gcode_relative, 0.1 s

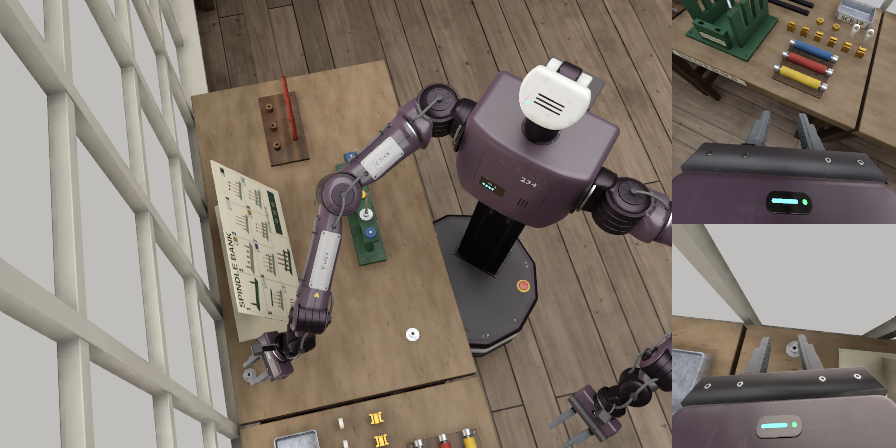R 762 -316 94, 58 -38 -72, -55 -84 0, 39. L 490 384 163, 64 -28 -71, -40 -91 0, 39. Base. Camera 886 62 1744, -32 -24 -92, -55 84 -2

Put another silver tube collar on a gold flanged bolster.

T1 G91 G1 X0.6 Y-5.8 Z-11.0
